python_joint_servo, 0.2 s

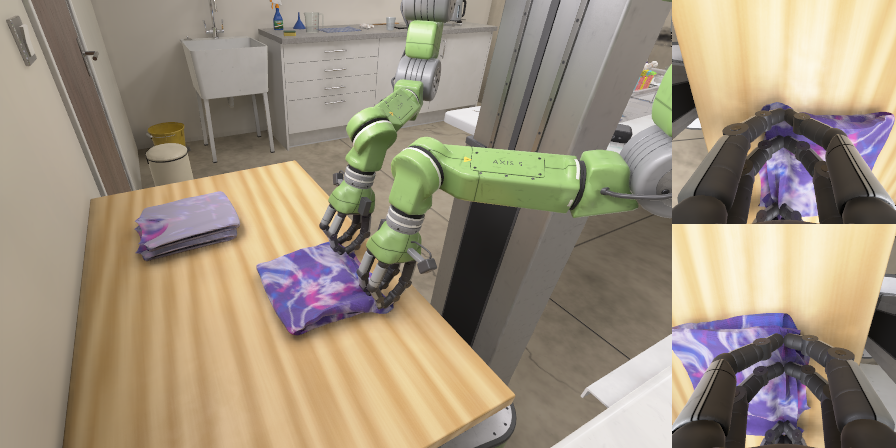R joints -45 -49 42 97 143 95 10, 277 -50 28, 24 3 -97, -96 -13 -24, 0, tips 19 -7 144, 18 7 144, -18 7 143, -18 -7 143. L joints -38 -55 39 103 18 -94 -105, 259 111 27, 23 3 -97, 96 13 23, 0, tips 18 5 148, 18 -5 148, -18 -5 148, -18 5 148. Torso joints 804. Base. Camera 496 544 518, -27 -78 -57, -95 32 1
right.servo_j([-0.791, -0.853, 0.739, 1.685, 2.497, 1.652, 0.174])
right.gripper.move(0.000)
right.move_thumb(0.019, -0.007, 0.144)
right.move_index(0.018, 0.007, 0.144)
right.move_middle(-0.018, 0.007, 0.143)
right.move_ring(-0.018, -0.007, 0.143)
left.servo_j([-0.660, -0.960, 0.686, 1.798, 0.320, -1.634, -1.836])
left.gripper.move(0.000)
left.move_thumb(0.018, 0.005, 0.148)
left.move_index(0.018, -0.005, 0.148)
left.move_middle(-0.018, -0.005, 0.148)
left.move_ring(-0.018, 0.005, 0.148)
torso.move(0.804)
base.move(0.000, 0.000, 0.000)

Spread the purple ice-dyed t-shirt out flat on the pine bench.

right.servo_j([-0.787, -0.862, 0.755, 1.697, 2.488, 1.676, 0.157])
right.move_thumb(0.019, 0.014, 0.132)
right.move_index(0.018, -0.024, 0.124)
right.move_middle(-0.018, -0.023, 0.124)
right.move_ring(-0.018, 0.023, 0.124)
left.servo_j([-0.657, -0.969, 0.701, 1.811, 0.331, -1.657, -1.832])
left.move_thumb(0.018, -0.025, 0.129)
left.move_index(0.018, 0.037, 0.117)
left.move_middle(-0.018, 0.037, 0.116)
left.move_ring(-0.018, -0.036, 0.117)
